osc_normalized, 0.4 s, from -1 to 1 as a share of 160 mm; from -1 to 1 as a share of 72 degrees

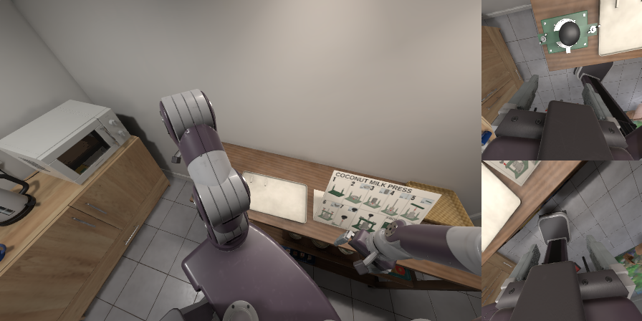R 320 -139 265, 0 0 -100, 0 -100 0, 94. L 147 512 283, 0 0 -100, 17 -99 0, 89. Base. Head 47 52. Camera -8 56 877, 42 45 -79, 73 -68 0

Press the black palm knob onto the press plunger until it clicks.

[0.002, 0.000, -0.001, 0.000, 0.000, 0.000, -1.00, -0.009, 0.002, 0.000, 0.000, 0.000, 0.000, -0.89, 0.000, 0.000, 0.000, 0.000, 0.000]
